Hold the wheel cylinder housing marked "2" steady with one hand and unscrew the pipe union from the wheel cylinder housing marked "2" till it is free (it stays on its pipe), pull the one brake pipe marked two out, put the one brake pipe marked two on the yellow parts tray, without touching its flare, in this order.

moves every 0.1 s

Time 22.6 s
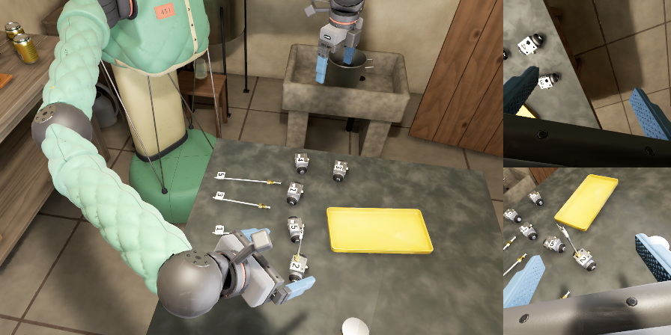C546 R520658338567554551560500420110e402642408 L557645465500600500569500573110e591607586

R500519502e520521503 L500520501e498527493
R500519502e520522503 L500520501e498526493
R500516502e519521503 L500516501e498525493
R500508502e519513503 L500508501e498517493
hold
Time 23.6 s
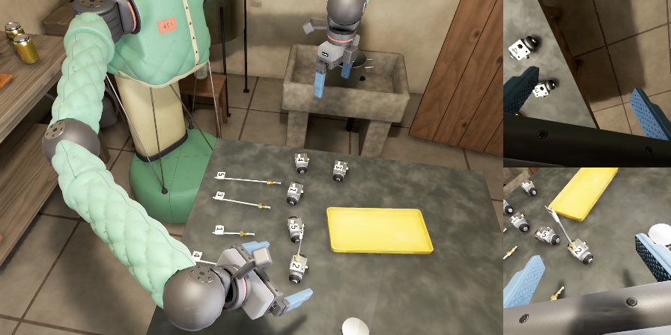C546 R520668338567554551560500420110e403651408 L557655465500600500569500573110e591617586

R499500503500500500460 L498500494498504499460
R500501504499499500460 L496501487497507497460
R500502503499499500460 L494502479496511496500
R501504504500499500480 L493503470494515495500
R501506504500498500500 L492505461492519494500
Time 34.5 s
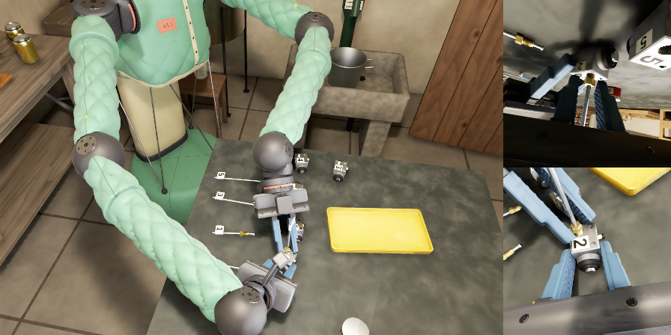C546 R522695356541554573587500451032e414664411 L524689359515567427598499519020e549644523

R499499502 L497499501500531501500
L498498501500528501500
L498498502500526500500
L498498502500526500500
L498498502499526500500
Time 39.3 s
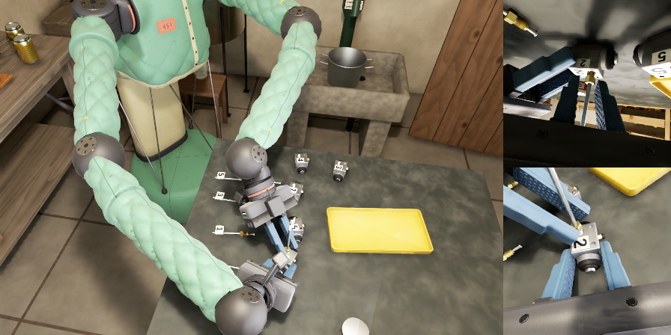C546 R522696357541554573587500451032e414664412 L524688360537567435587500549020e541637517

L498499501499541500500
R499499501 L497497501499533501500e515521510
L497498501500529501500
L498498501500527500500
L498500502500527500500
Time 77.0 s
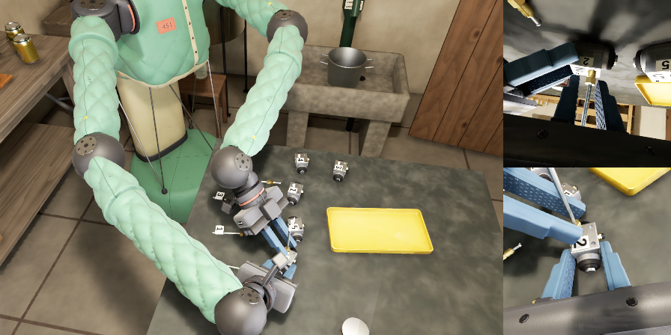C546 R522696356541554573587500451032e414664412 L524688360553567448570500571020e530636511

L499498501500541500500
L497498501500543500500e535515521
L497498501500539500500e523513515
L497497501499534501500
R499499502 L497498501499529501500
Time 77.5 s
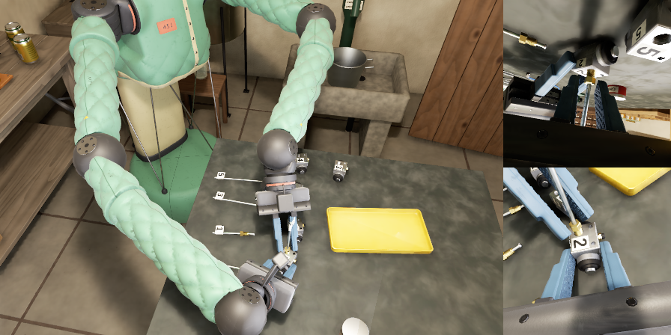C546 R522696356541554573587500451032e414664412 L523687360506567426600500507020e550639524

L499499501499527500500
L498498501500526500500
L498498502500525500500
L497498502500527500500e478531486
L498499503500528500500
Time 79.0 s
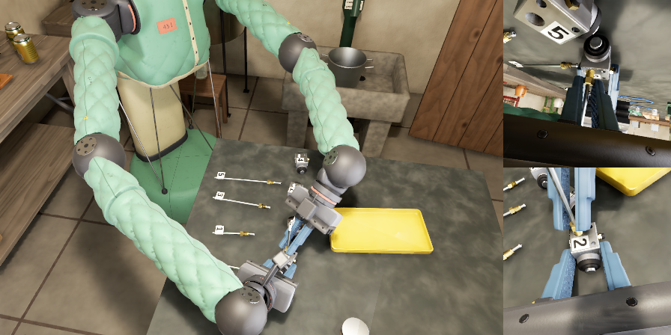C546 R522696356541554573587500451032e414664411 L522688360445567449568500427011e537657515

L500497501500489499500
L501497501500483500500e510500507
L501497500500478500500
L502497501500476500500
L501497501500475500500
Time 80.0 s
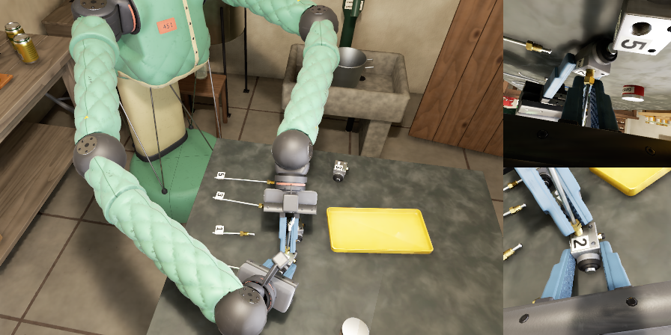C546 R522696356541554573587500451032e414664412 L523688359498566425600499497010e552639525

L501498502501472501500
L501498503500467501500e471506478
L501498503500462501500
L501498503500460501500
L500498503500461501500
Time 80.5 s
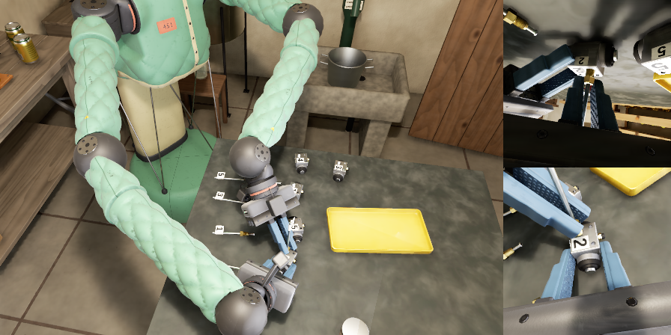C546 R522696356541554574588500452032e415664412 L525688360544567440581499558010e536635515

L500498504499468501500e444511469
L499498504499477501510
R501499503 L499498504499487501500
L499498503
L500498503500500501500
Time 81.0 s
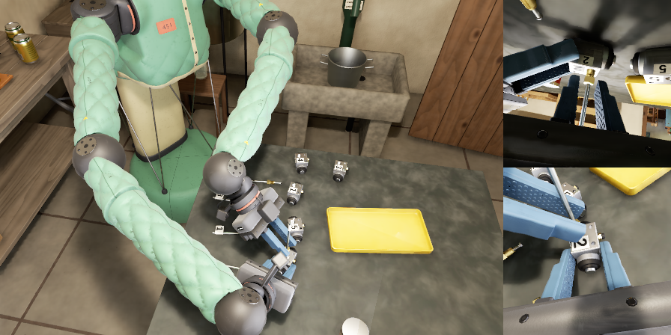C546 R522696356541554573587500451032e414664412 L525687360563566459554501584020e521636507

R501499503 L500499502500501500500
L499499501500506500500
R500499503 L500498501500513500500
L500498501500524500500
L499499500500535500500e539508519
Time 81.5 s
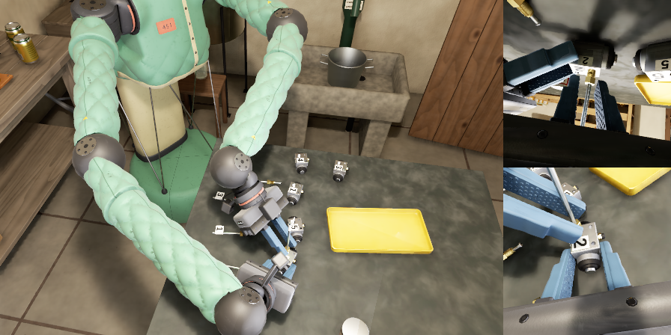C546 R522696356541554573587500451032e414664412 L524687360553566447570500571020e531635511

L499499500500541500500
R500499503 L498498501500543500500e535512521
L497498501500540500500e525514517
L497496501500534501500
R499499502 L497498501500529501500
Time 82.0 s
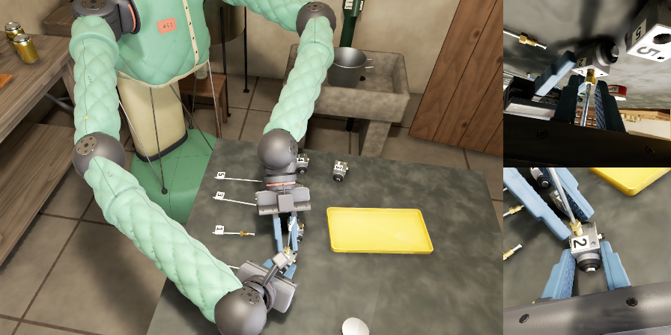C546 R522696356541554573587500451032e414664412 L523687360505567426600500507020e550638524

L498499501499526500500
L498498501499526500500
L498499502500526500500
L498499503500526500500
R500499502 L498498503499528500500
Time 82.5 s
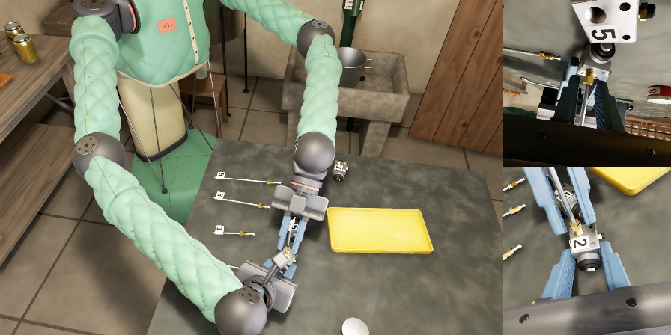C546 R522696356541554573587500451032e414664412 L523688360470567432591500459020e550653524

L498498503499527500500
L498498503500523500500
L498498503500517500500
L498498504500512500480
L499498504500506500500
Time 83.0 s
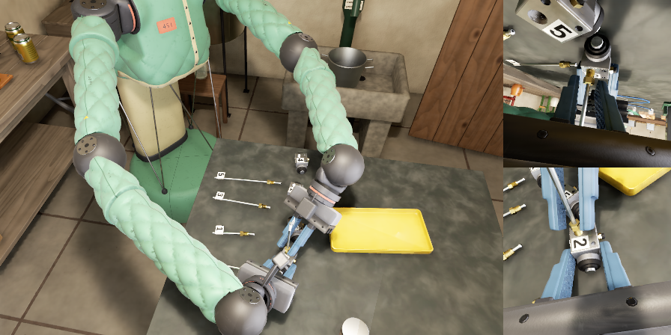C546 R522696356541554573587500451032e415664412 L522688360446567449569500428020e538657515

hold
hold
hold
hold
L500498501500495499500e492498497
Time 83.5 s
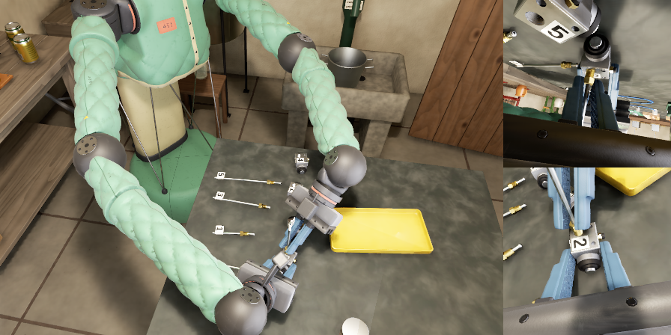C546 R522696356541554573587500451032e414664412 L522688360446567449568500427010e537657515

Re520500505 L500498501499489499500
L501498501500483500500
L501498501501479500500
R500499503 L501498501500476500500
L501498501500475501500
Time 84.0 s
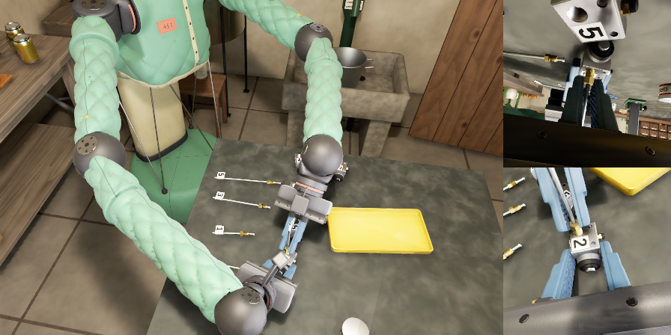C546 R522696356541554573587500451032e414664412 L523688360469566432591499458010e550654524

L501498501500476501500
L500498501500476501500
R499499503 L500498502501477500500
L500498502501477501500e485478488
L501498502500475501500
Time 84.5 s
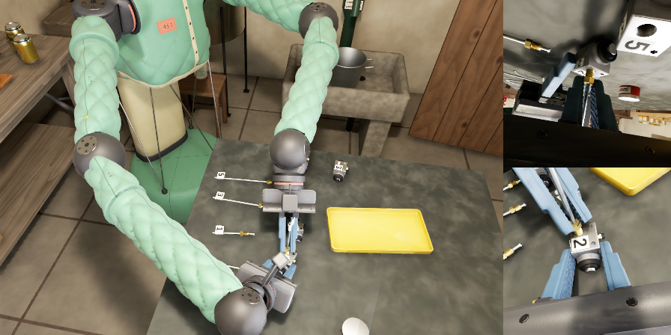C546 R522696356541554573587500451032e414664412 L524688359502566425600500502010e551638525

R500499503 L501498502500472500500
L501498502500467501500e470506477
L501498502500462501500
L502498502500459501500
L501498503500460501500
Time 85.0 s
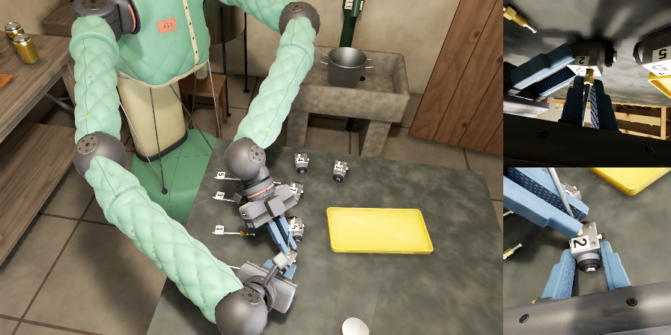C546 R522696356541554574587500452032e415664412 L525687360544567440581499558010e536633515

L500498503499467501500
L499498503499477501510
L500498503499488501500
R501499504
L501498503500499501500
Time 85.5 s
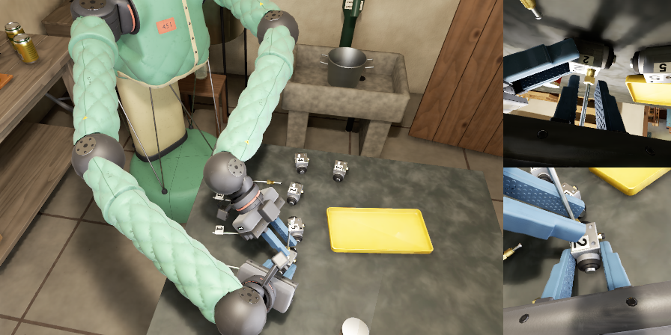C546 R522696356541554573587500451032e414664412 L525687360562566459555500584020e521636507

L500499502500501501500
R499499502 L499499501500506500500e497506499
L500498501500513500500
L499498501500524500500
L499499501500534500500e539509519
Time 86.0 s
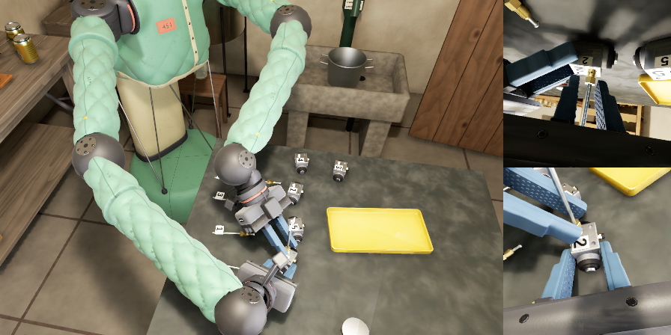C546 R522696356541554573587500451032e414664412 L525687360549567444575500566020e530634511

R500499502 L499499500500540500500
L498498500500543500500e536513523
L497499501500539501500e525515517
R499499502 L497497501499534501500
L497498501499530500500
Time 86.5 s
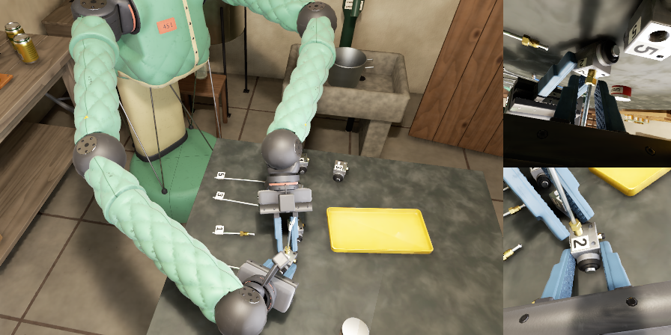C546 R522696356541554573587500451032e414664412 L523688360506567426600500507020e550637524

L498498501499527500500
L498498502500526500500
R499499502 L498499502500525500500
L498498502500526500500e479533487
L498499503500528500500
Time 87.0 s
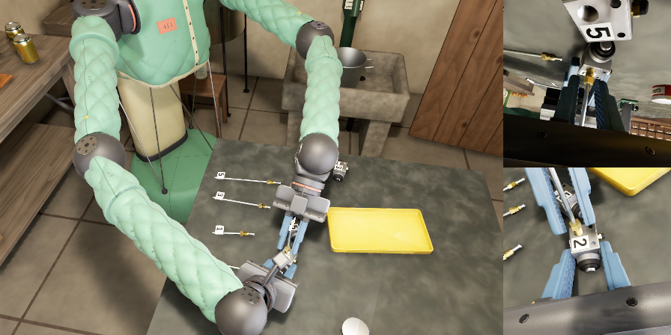C546 R522696356541554573587500451032e414664412 L523687360466567434589500454020e550652524

L498498503499527500500
L498498503499524500500
L498498503500518500500
L498498504500511500480
L499497504500506500500
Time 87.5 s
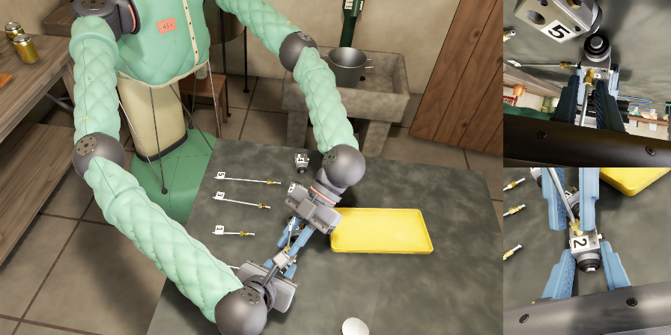C546 R522696356541554573587500451032e414664412 L522688360445567449568500427020e538657516

hold
R500499502
hold
hold
R499499502
hold
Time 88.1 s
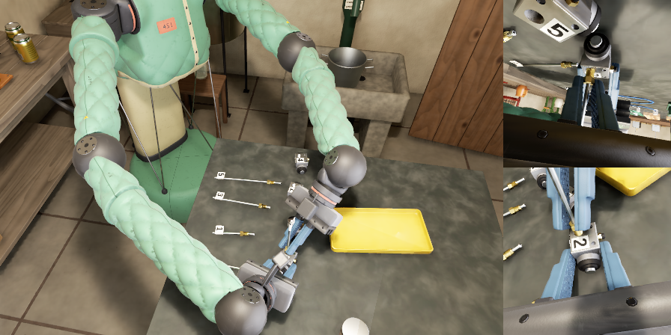C546 R522696356541554573587500451032e414664412 L522687360445567450568500426011e536656515

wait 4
L500498504
hold
hold
L501498503500495499500
L501498502500489499500e504502504
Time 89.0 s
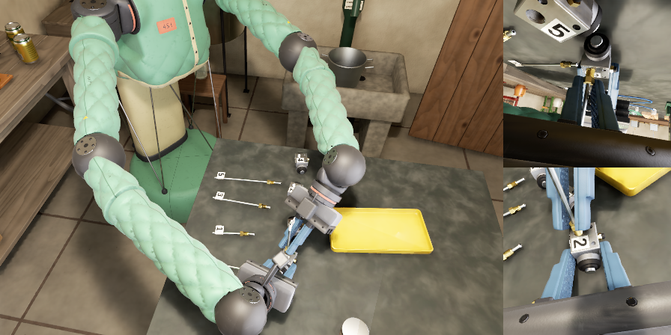C546 R522696356541554573587500451032e414664411 L522687360447567448570500429011e539657516

L502498502500483500500
L502498501500478500500
L502498501500476500500e512491509
L501498501500475500500
L501498502500476500500
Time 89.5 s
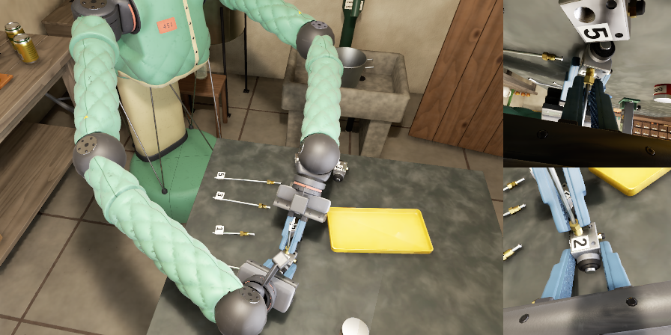C546 R522696356541554573587500451032e414664412 L523687360472566431593499462010e551651525

L501499502500476501500
L501499502501477501500
L501499502501477500500e485478489
L501499502501475500500
L501499502501472501500
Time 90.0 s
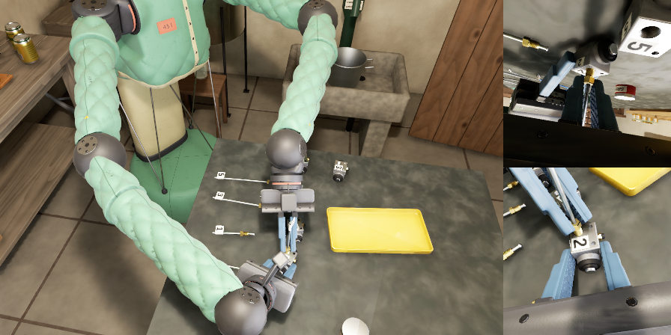C546 R522696356541554573587500451032e415664412 L524687359506566425600499507010e550634524

L501499503500467501500e471506477
L501499503500463501500
L501499503500460501500
L501499503500460501500
L500499503499467501500e442513468
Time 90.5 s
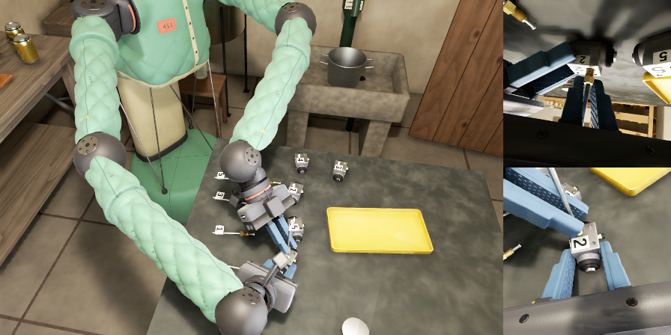C546 R522696356541554574587500452032e415664412 L525687360553566447571499570010e530633511

L500499503499477501510
R500499503 L499499503500488501500
L499499503
hold
L500498503499501501500
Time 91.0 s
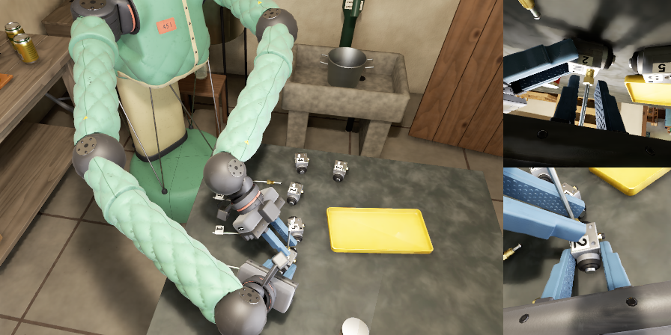C546 R522696356541554573587500451032e414664412 L525688360563567460554500584020e520634506

L499498502500506501500
L500498501500512500500
R500499503 L500498500500521500500
L499499500500530500500e533506517
L499499501500537500500
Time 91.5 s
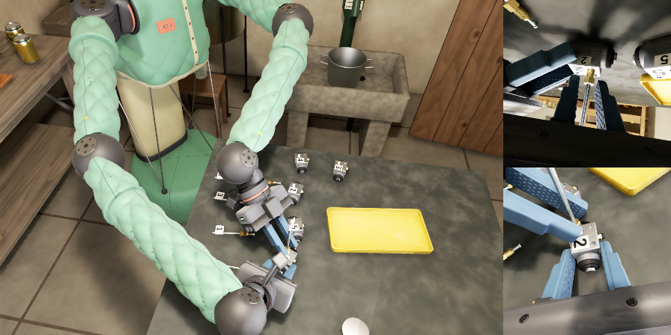C546 R522696356541554573587500451032e414664412 L525688360547567442577500564020e534633513

L498498501500541500500
L498498501500539500500e529521518
L497498501499533501500
R499499502 L497498500499528501500
L499499501500525500500
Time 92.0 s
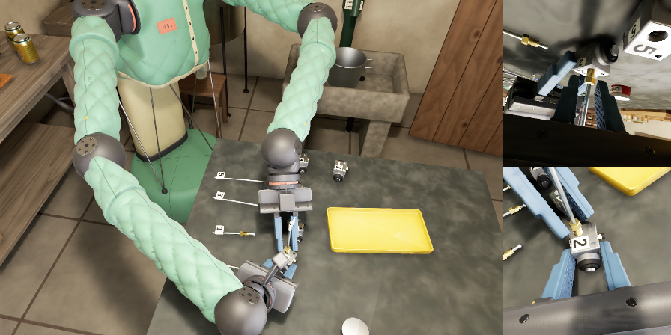C546 R522696356541554573587500451032e414664412 L523687360506567426600500508020e551639525

L498499502500523500500
L498498502499522500500
L498498502499522501500e488532490
L499498502500522500500
L499498502500524500500
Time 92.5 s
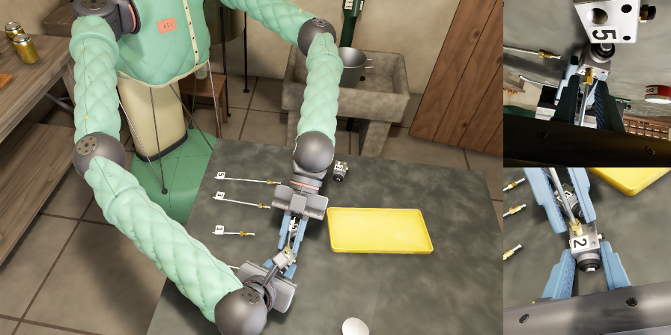C546 R522696356541554573587500451032e414664412 L523687360472567431592500462020e551652525

R500499502 L497499503500525500500
L498499503499524500500
L498498503499520500500
L499498503500514499500
L499497504500509499480
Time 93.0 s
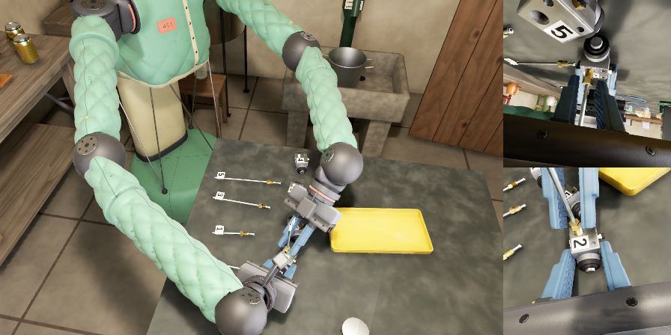C546 R522696356541554573587500451032e414664412 L522688360447567447571500429020e539657516

hold
L500497503500501500500
hold
hold
hold
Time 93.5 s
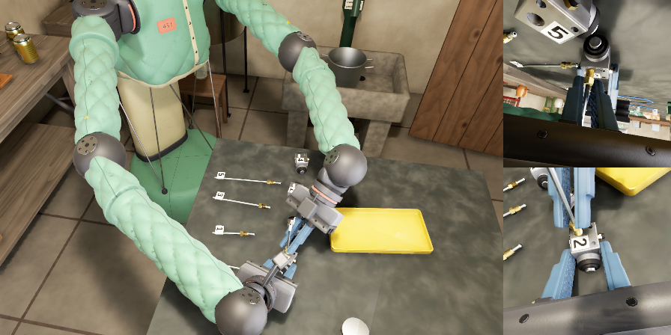C546 R522696356541554573587500451032e415664412 L523687360445567450568500426010e537656515

hold
hold
L499498501499495500500
L500498501499489500500
L501498501500483500500e511501508
